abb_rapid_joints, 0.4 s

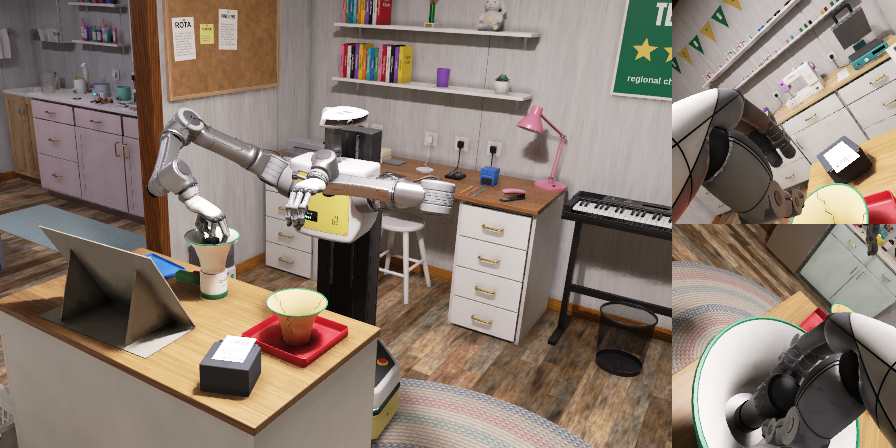R joints 117 57 -126 85 -11 57 92, 615 -110 176, 0 0 -100, -15 99 0, 38, tips 14 22 134, 27 76 135, 7 76 135, -11 46 60. L joints 90 69 -66 136 41 -96 93, 625 189 298, 49 8 -87, -85 -15 -50, 32, tips 15 -26 134, 25 -75 135, 7 -75 135, -11 -76 131. Torso joints 530. Base. Camera 2044 1039 881, -84 -43 -33, -46 88 3
T_ROB_R: MoveAbsJ [117.4,56.5,-125.7,85.1,-10.7,57.4,92.5], vmax, fine, tool0;
T_ROB_R: g_MoveTo 38.0;
T_ROB_R: Set_thumb [13.9,21.9,134.0];
T_ROB_R: Set_index [27.2,76.0,135.3];
T_ROB_R: Set_middle [7.1,76.3,135.1];
T_ROB_R: Set_ring [-11.2,46.4,60.1];
T_ROB_L: MoveAbsJ [89.7,68.8,-66.0,136.0,41.5,-96.1,93.5], vmax, fine, tool0;
T_ROB_L: g_MoveTo 32.4;
T_ROB_L: Set_thumb [14.6,-26.3,133.6];
T_ROB_L: Set_index [24.9,-75.1,135.5];
T_ROB_L: Set_middle [6.5,-74.8,135.0];
T_ROB_L: Set_ring [-10.9,-76.1,131.1];
Set_torso [530.4];
Set_base [0.0,0.0,0.0];

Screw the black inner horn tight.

T_ROB_R: MoveAbsJ [114.2,52.1,-122.1,76.1,-12.0,72.5,78.7], vmax, fine, tool0;
T_ROB_R: g_MoveTo 48.9;
T_ROB_R: Set_thumb [12.9,15.8,133.8];
T_ROB_R: Set_index [25.9,84.0,135.4];
T_ROB_R: Set_middle [6.7,82.9,135.1];
T_ROB_R: Set_ring [-11.2,45.4,63.1];
T_ROB_L: MoveAbsJ [89.6,68.8,-66.0,136.1,41.4,-96.1,93.5], vmax, fine, tool0;
T_ROB_L: g_MoveTo 32.5;
T_ROB_L: Set_thumb [14.4,-25.5,133.7];
T_ROB_L: Set_index [24.9,-75.1,134.8];
T_ROB_L: Set_ring [-10.9,-76.1,131.2];
Set_base [0.2,0.0,0.0];
